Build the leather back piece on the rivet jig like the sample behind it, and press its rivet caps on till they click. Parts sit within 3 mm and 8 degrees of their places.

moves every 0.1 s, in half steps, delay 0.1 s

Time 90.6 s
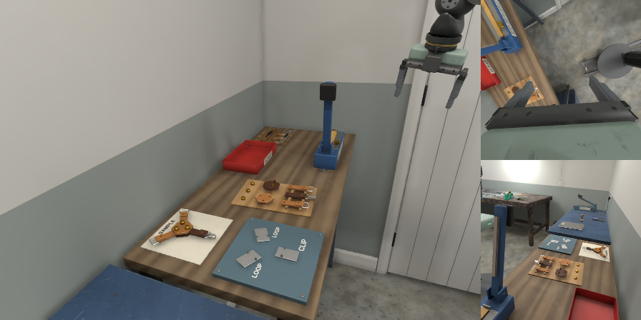C524 R615549442499598519575513435110e670476360

hold
R500502503
R498506510503500500500
R497514523509498497500
R494522537514496497500
R491530551518494496500
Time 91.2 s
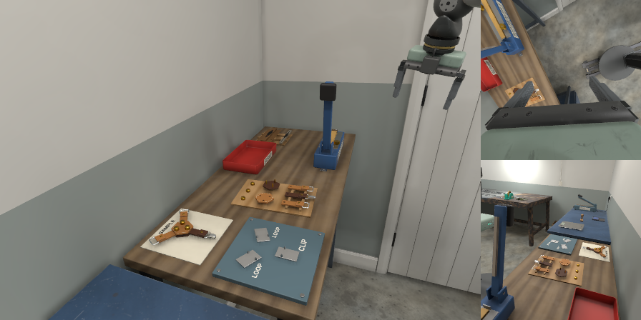C524 R614550444500598522575515436110e669476362

R490538561524490493500e469510514
R484542569530486493500e460514514
R475542575533482493500e456516515
R471542579537476492500e452520516
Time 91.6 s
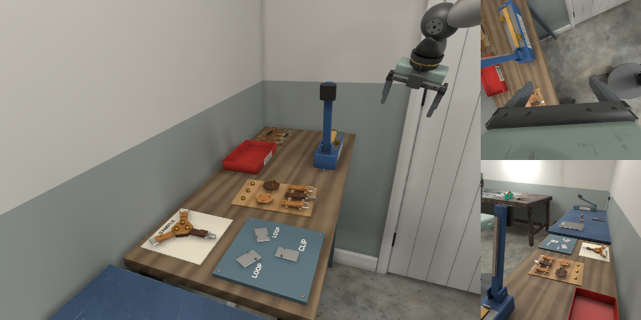C524 R612558457501592538581522445110e663479365

R460544576538470490500e446522514
R447542566540462489500e439526509
R434540556540456489500e433530504
R423538539537448489500e429532496
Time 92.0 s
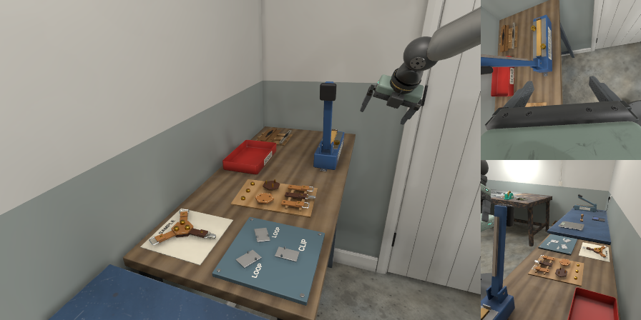C524 R603567473496578562592527471110e651484369

R415540519533442488500
R408540498527438488500
R404544474523436486500
R410546454517434486500e428542464
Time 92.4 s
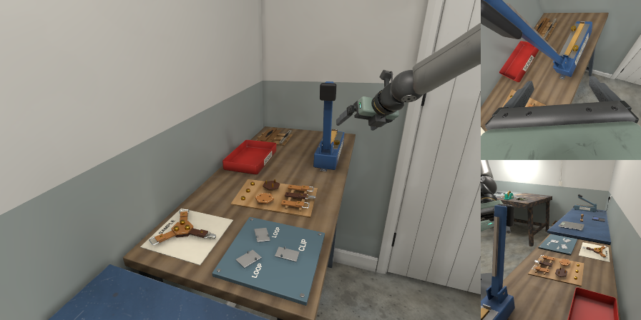C524 R585576478473563573596520518110e636491368

R417546436511434486500e435540463
R431546427506436483500e444538463
R444542420503440483500e451536461
R460542416497446483500e458534460
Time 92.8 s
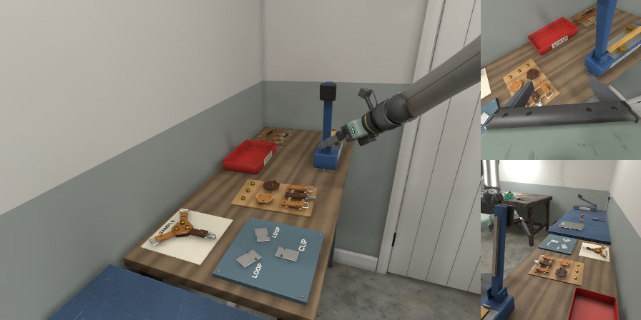C524 R567586465447562558577506563110e622500360

R473538418495452483500e464530463
R482534425495458483500e471526467
R492526435494466486500e478522471
R498522446493472487500e482518476
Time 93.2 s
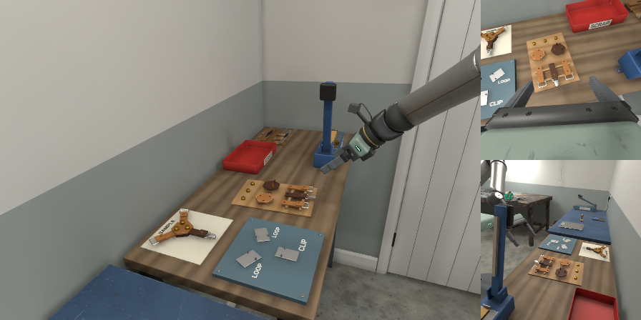C524 R560595448439571535549500587110e614507352

R500516458494480489500e486514483
R502510473496488493500e492508489
R502504487497494497500e496506496
R500502497
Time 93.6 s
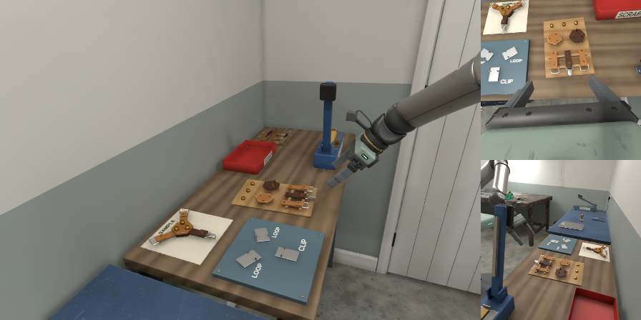C524 R560598438440577522535500594110e611510347

hold
hold
hold
B503500500
B513500500
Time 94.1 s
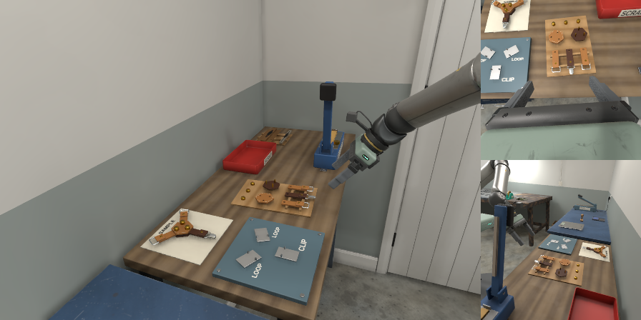C524 R560599438440577522534500594110e611510347

B527500500
B541501500
B551501500
B557500500
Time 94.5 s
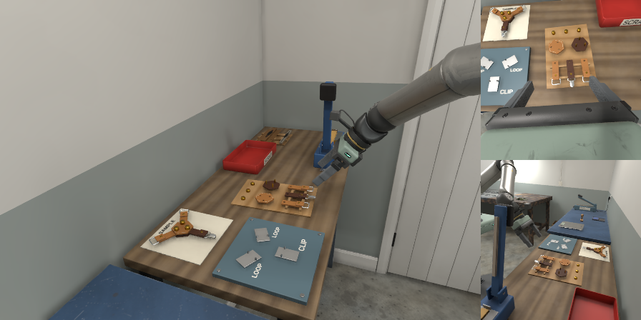C524 R548599443440577522534500594110e601510351

B557500500
B552501500
B542501500
B530500500
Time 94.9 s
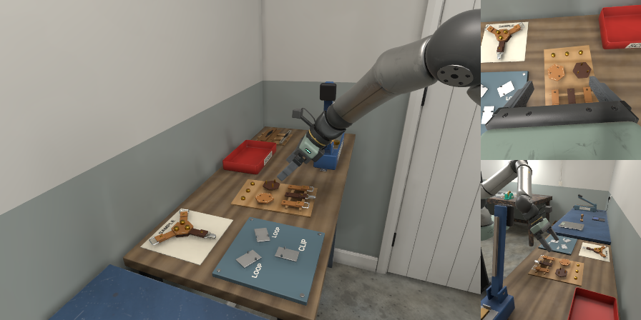C524 R526599452440577522534500594110e579510361

hold
hold
hold
hold
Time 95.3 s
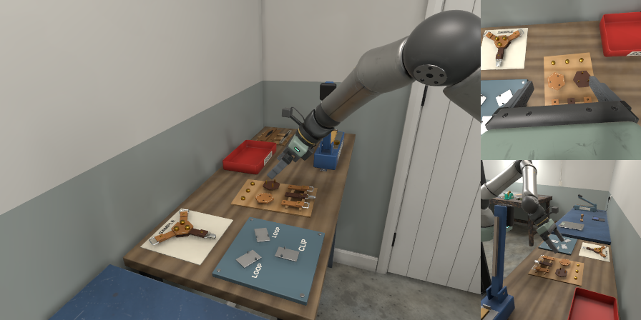C524 R521598454440577522534500594110e571510364

hold
hold
hold
R500502514500500500460
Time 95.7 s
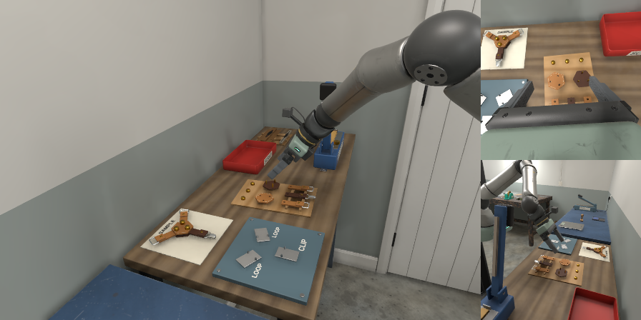C524 R521599454440577522534500594110e572510364

R500504531500500500460
R498512549500500500460
R497522559500500500485
R497542562
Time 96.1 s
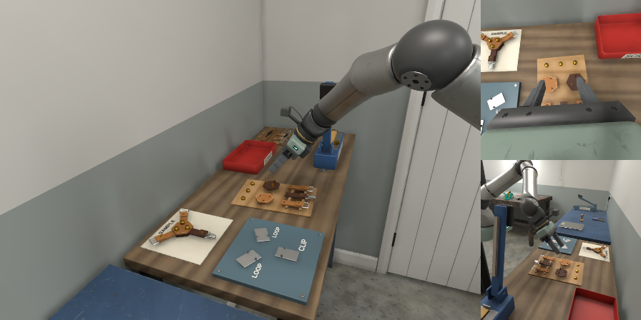C524 R521600462440577522534500594056e570513369

R497554554
R500554534
R500546517
R500532506
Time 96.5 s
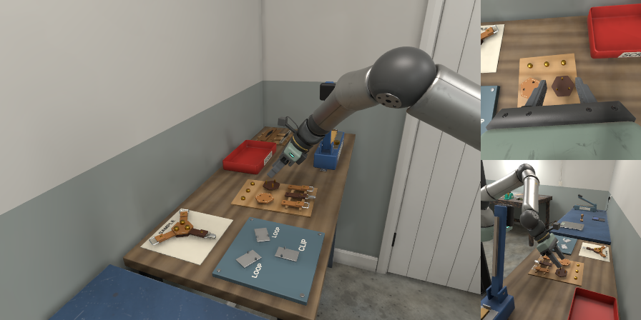C524 R520611472440577521534500594056e567522380

R500518500e492516500
R500508497
hold
hold
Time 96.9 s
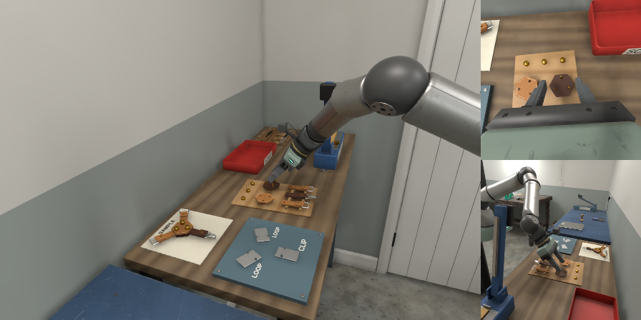C524 R520615472440577522534500594056e565526381

hold
R500504503
R500512503500498497500
R500520500
R500524500500500500500
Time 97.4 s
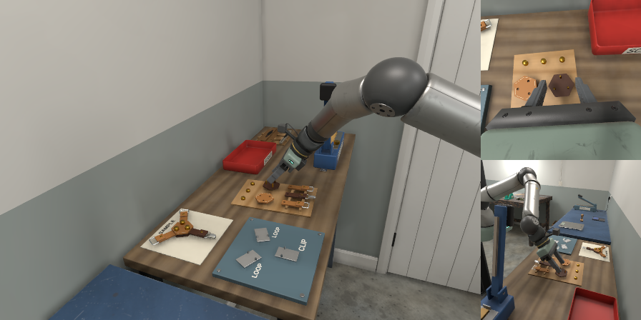C524 R520616472441578521533500594056e565527382

R500522500
R500516500
hold
hold
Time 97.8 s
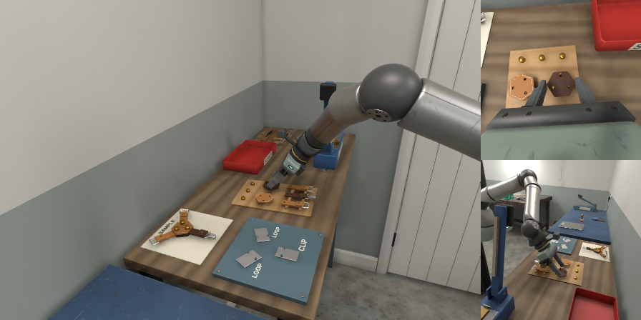C524 R520621472440578521533500594056e564529382

R501500501500500500460
R500500500500500500460
R500500500500500500460
R500500500500500500490
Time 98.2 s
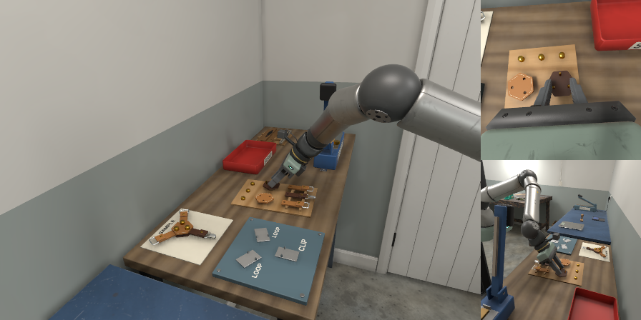C524 R520621472441578521533500594034e564529383

R500500500500500500490
R500500500500500500490
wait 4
R500486500
R500474497
R497472483500494500500
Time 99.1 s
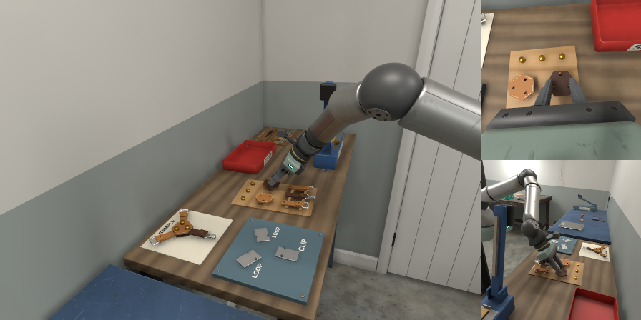C524 R520619472440577521533500594034e564528382

R495480463500486500500
R489484440500478500500
R487488423500472500500
R485492414500468500500e503480463
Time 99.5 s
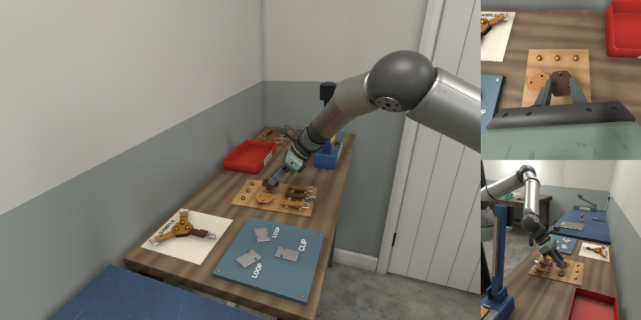C524 R519615463438577514522499598034e566523378

R487494409499466499500e503482463
R487496407499466499500e505480465
R488498408499466501500e505482468
R487498409499466501500
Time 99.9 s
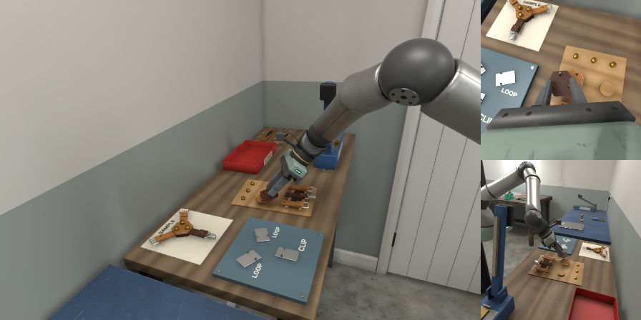C524 R516614443437578498497500600034e567519370

R487500409500466500500
R488500408500466500500
R490502409499466499500
R488504411499466499500e500496466
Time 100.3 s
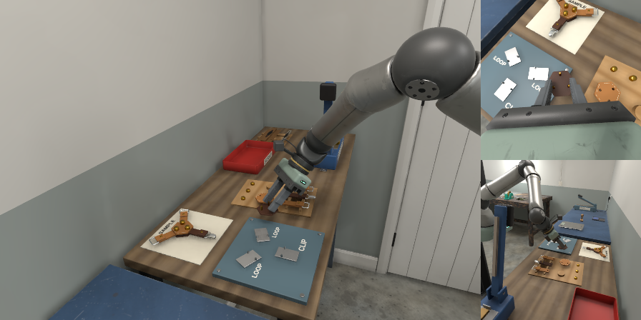C524 R513613422439577482471499596034e568515363

R488506411500468500500e500498463
R490508412500468500500e502498467
R492510418500470500500e502500473
R492514435500476500500e497504480
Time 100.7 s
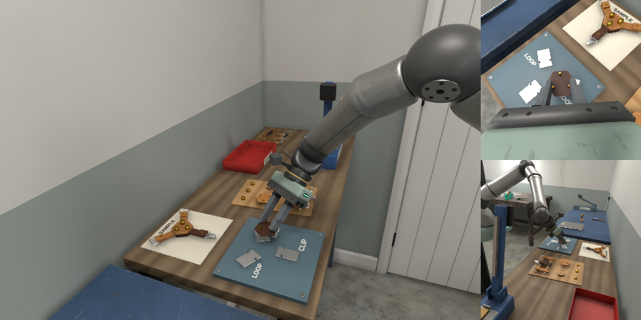C524 R511615403446578468448500586034e569514356

R495518455500482500500e493508487
R497518480e492512497
R499518493
R501512499
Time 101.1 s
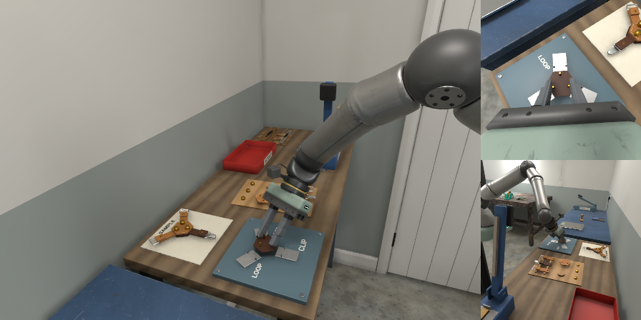C524 R510619395449578462440499580034e568515353

hold
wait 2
R500502503
R500504503499502501500
R500508503
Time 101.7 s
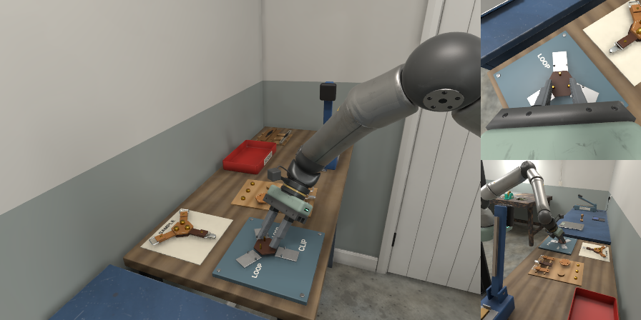C524 R510620395449578462440499580034e567516353

R500510503
R500508500
R500506500
hold
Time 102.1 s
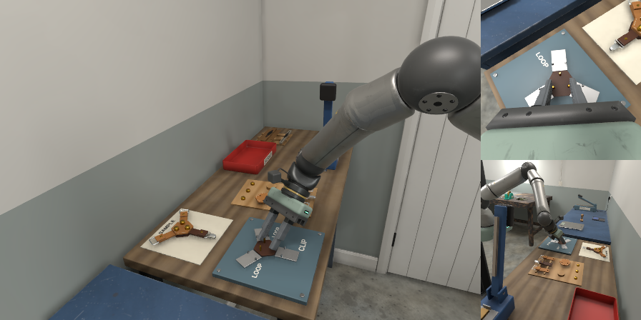C524 R510622395449577462440500580034e566517354

hold
hold
R500500500500500500510
R500500500500500500509
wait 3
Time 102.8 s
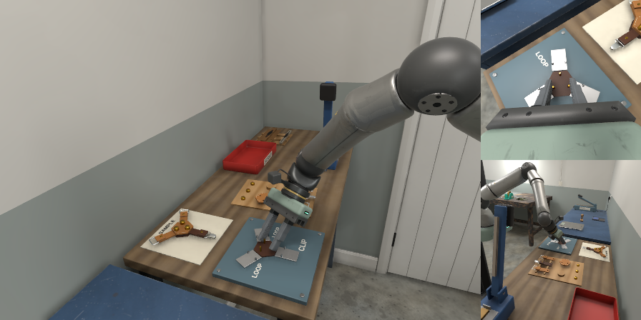C524 R510622395449577462441500580041e566518354

hold
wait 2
R500486500
R503470503
R508468517500508500500
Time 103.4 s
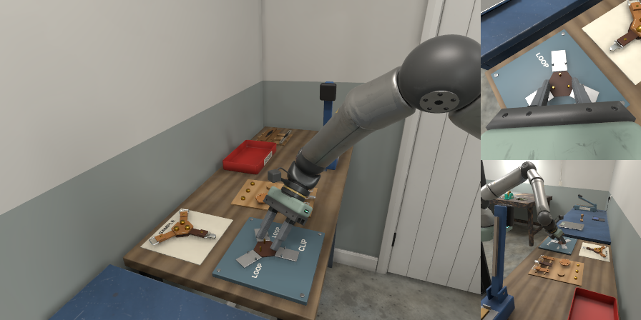C524 R510620395449577462440500580043e567517354

R517476534500518500495
R528482557500528497500e511484509
R539486577500538497500e510486513
R544490588501542499500e508488517
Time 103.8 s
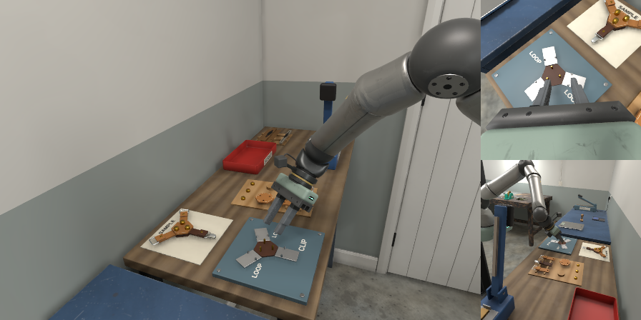C524 R515615405444578471454500589038e570512355

R547492591501544499500e507490521
R549496592500546497500e505494523
R549500592500546497500e501500524
R549502592500546497500e498504524
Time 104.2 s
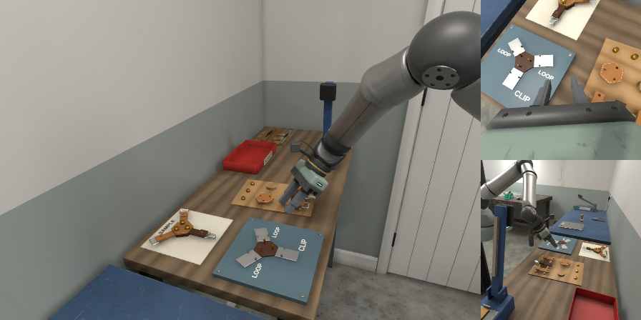C524 R525614425439579491487501599038e571510359

R551504592501544496500
R549506590501544496500
R544508582501542499500
R536512565500532500500
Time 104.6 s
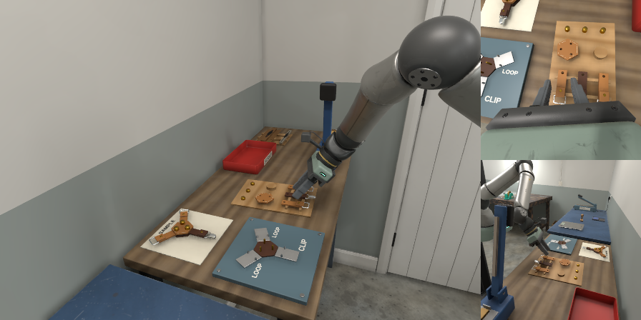C524 R536615445441580512521500598038e571511365

R526516547500522500500e489520517
R512516524501512499500
R503514506
hold
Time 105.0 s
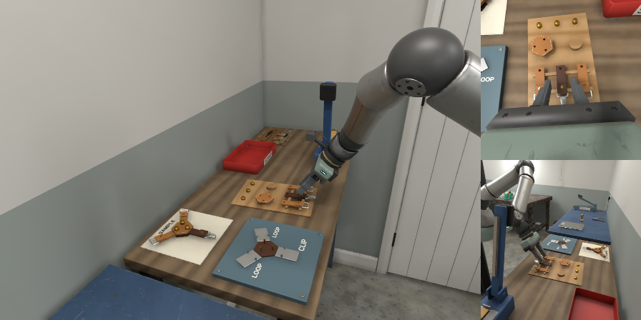C524 R541618453444580521534500594038e569515370

hold
hold
R499504501
R497510503500498500500
R497516503
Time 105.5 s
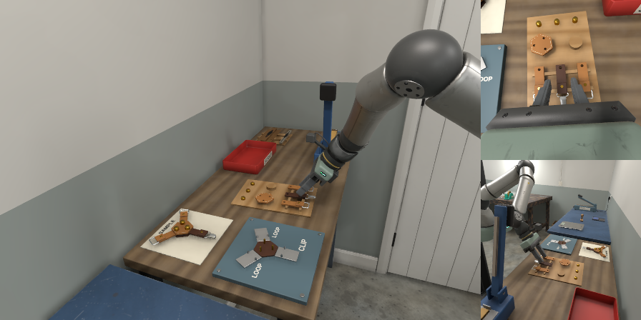C524 R541619453444580521534500594038e568516370

R499518501
R499516499
R499512499
hold
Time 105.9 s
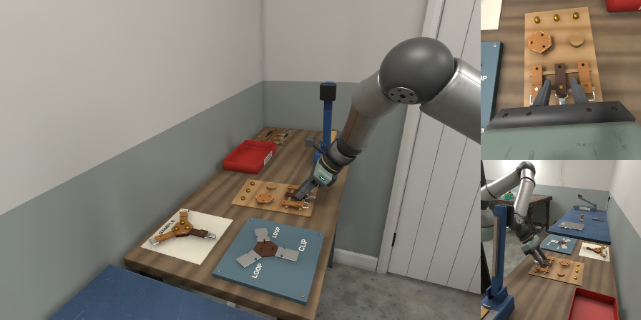C524 R540622453444580520534500594038e567519371

hold
R501500501500500500462
hold
R500500500
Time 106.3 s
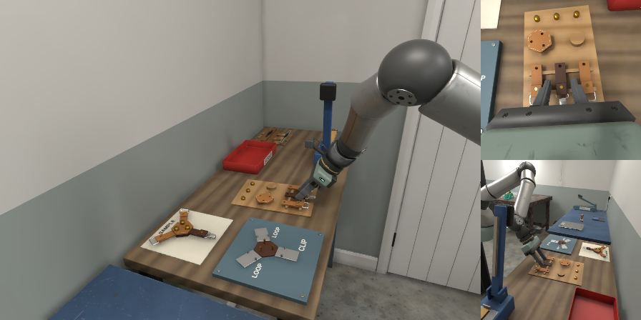C524 R540623453444580520534500594026e567519371

hold
hold
hold
R500486500
R500472497
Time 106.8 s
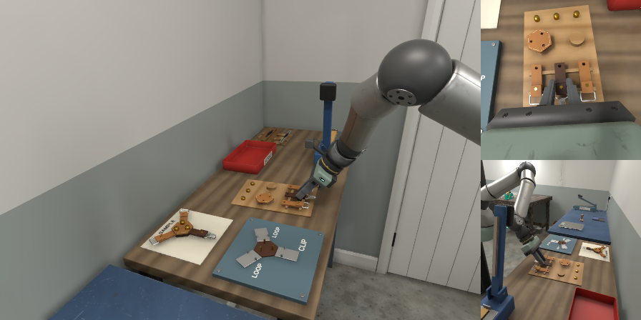C524 R540623453444580520534500594021e567519371

R495466480
R488468459
R479472433500502500500
R475480415500504500500e519468422
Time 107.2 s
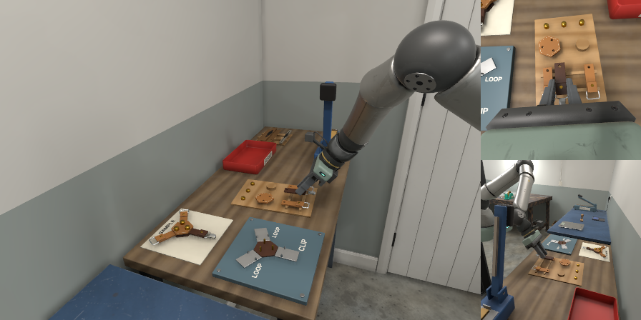C524 R539615447444580521534500594021e570513366

R471486402e521472415
R471490399500502500500e526474418
R471494402500504500500e530476423
R470498401e532480427
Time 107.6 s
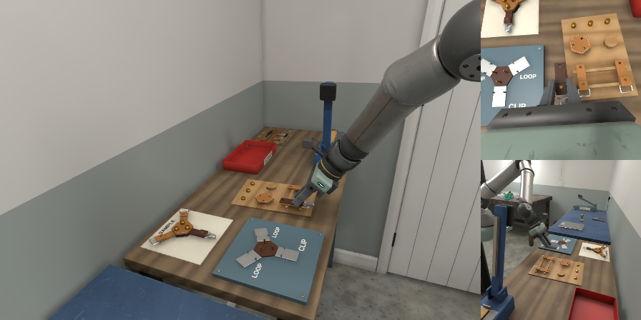C524 R532613426444580522536500593021e575506349

R470500398499502499500e533484428
R471502399500504500500
R471506402
R474512411500502500500
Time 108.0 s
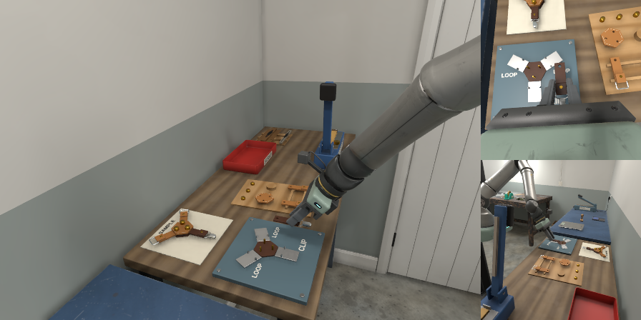C524 R526613404445580523539500592021e582502332

R479516430
R486518452
R493518473
R497514491
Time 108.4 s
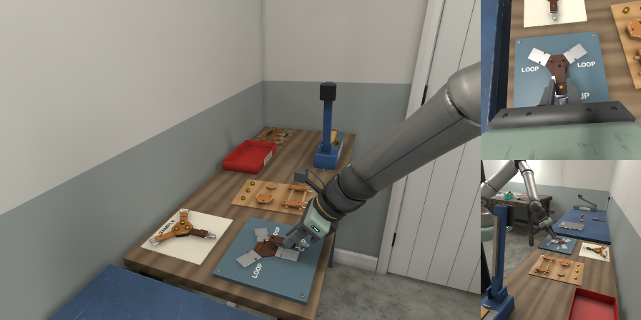C524 R522616390445580524539500592021e586504323

R499508501500502500500
hold
R500500500
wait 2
R501502499500502500500
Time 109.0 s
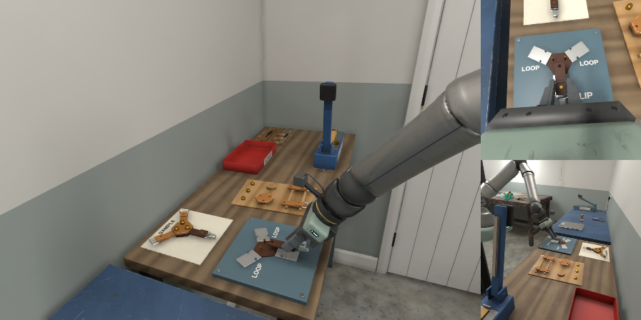C524 R522618390445580524540500592021e585505321

R501504496500504500500
R501510496500504500500
R500514500
R500516500
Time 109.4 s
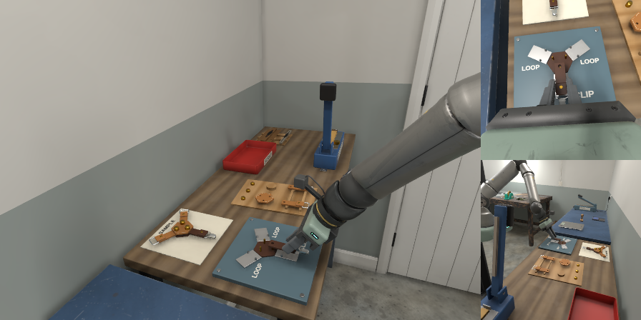C524 R522619389446580525542500591021e584506320

R500514500
R500512500
R500508500
hold
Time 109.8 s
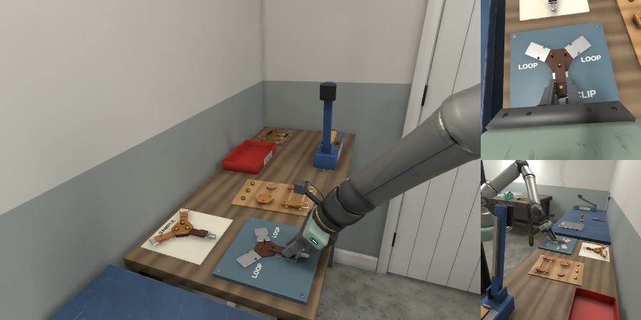C524 R522622389446580525542500591021e582510319

hold
hold
R500500500499500499510
R500500500499500499508
hold
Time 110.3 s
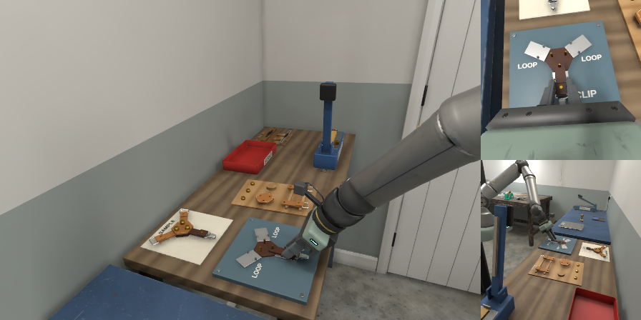C524 R522622389446580525542500591031e582510319

hold
hold
hold
R500486500
R500474503
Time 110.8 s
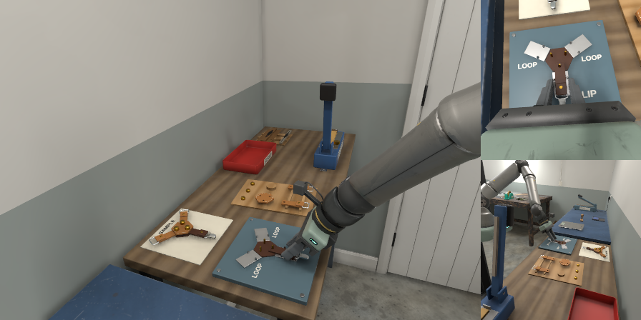C524 R522622389446581525542500591029e582509319

R506472514499500496500
R511478531496498490509e512456561
R515482552492498483500e509452595
R519486568489496477500e505458608
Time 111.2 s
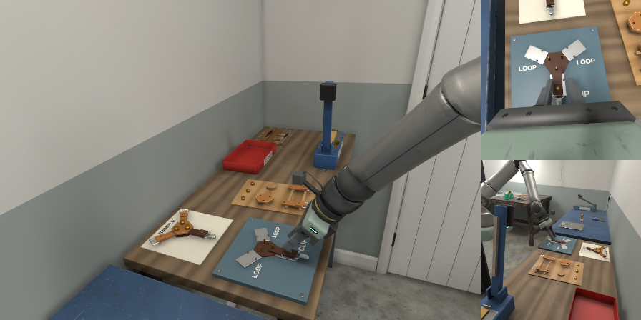C524 R523617393449583524542500591038e585502327

R522490579489494477500e492484586
R526496581489494474500e473514552
R527500582489494472500
R529502584489496472500
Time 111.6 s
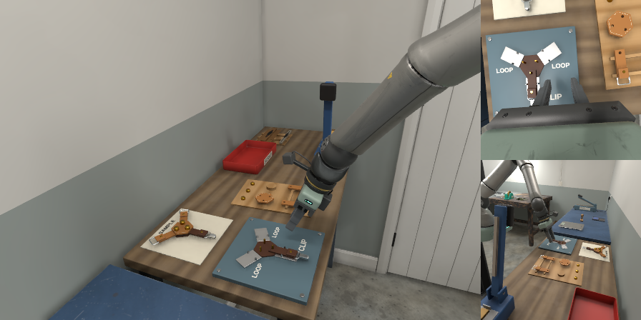C524 R528615409464592515538500592038e583498345

R530504585489496472500
R529504581490494470500
R526506578490494473500
R523510572490496476500
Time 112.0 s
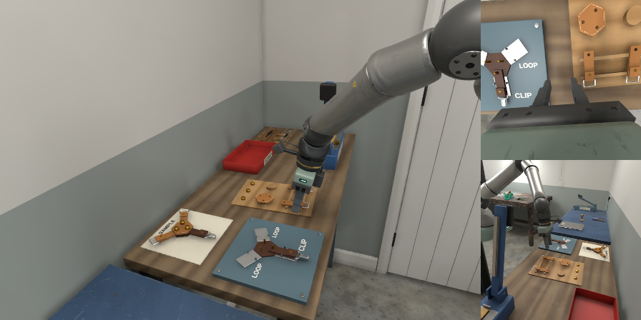C524 R534615427484599506535500594038e573508354

R518514558493496482500
R512516538496498487500
R507514518
R501514507
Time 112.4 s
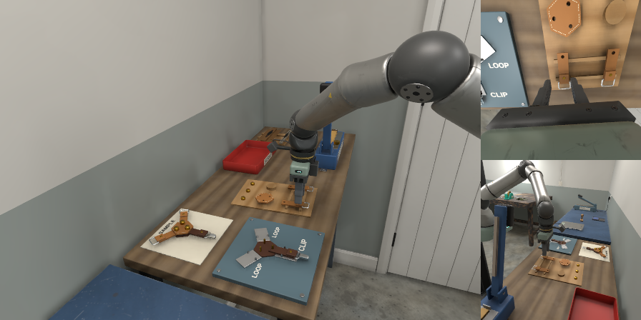C524 R538618440499600500533500595038e567517365

hold
hold
hold
R497504500
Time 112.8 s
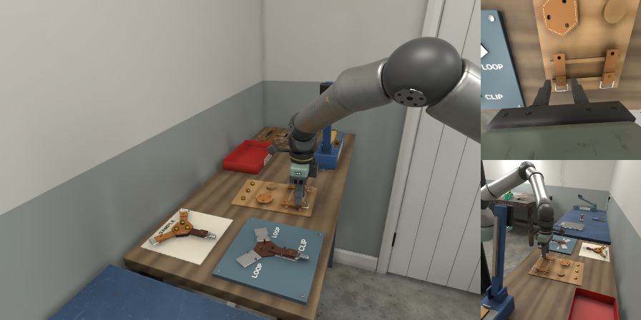C524 R538620441499600500533500595038e566518366

R494510503501500499500
R496516504
R499518501
R500516500
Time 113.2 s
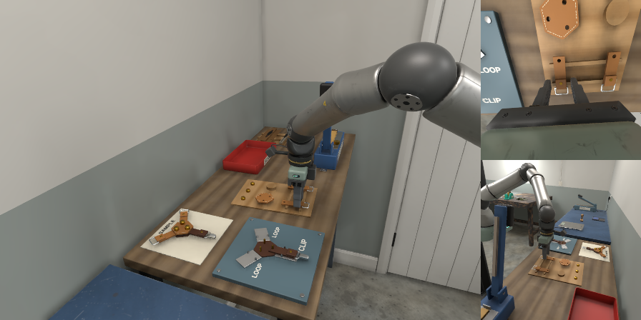C524 R538622441500600501533499595038e565520366

R500512500
hold
hold
R500500500500502500462
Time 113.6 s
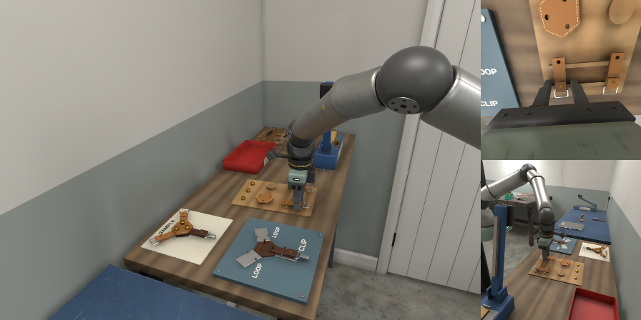C524 R538624441500600501533499595038e565521367

hold
hold
hold
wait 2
R500486500
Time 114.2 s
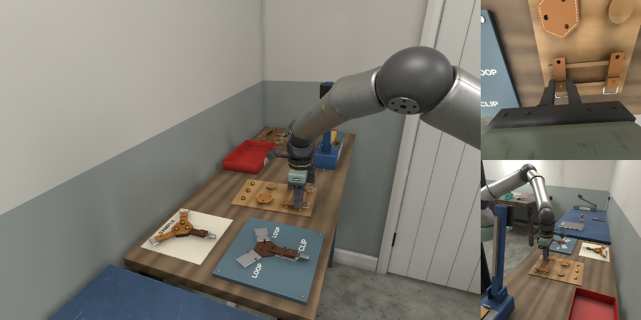C524 R538624441500600501534499594021e565521367

R497474497
R492468489500512500500
R483472477500526500500
R475476463500538500500e495504458
